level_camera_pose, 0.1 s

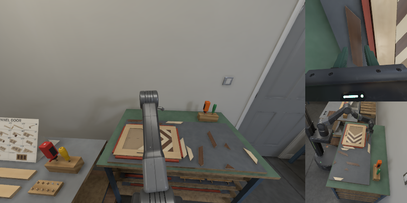R 11 654 825, 0 100 0, -22 0 -98, 39. Base. Camera 1517, 0 47 88, 100 0 0
R503664456500600500478500402039 B500500500

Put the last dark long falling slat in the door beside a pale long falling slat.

R503666456500600500478500402039
